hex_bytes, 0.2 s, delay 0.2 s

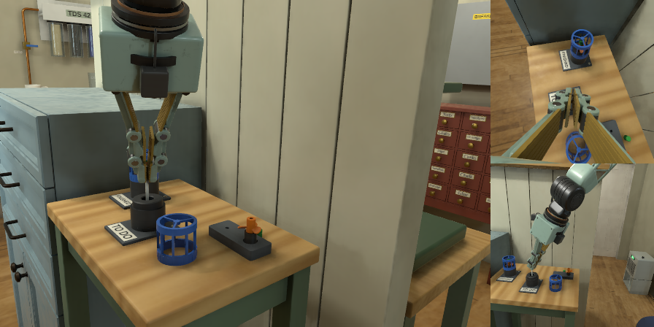R -154 164 584, -16 89 44, 94 0 34, 3. Camera 276, 1 25 97, 100 -4 0

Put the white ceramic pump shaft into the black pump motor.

7D580384F800800800FFF
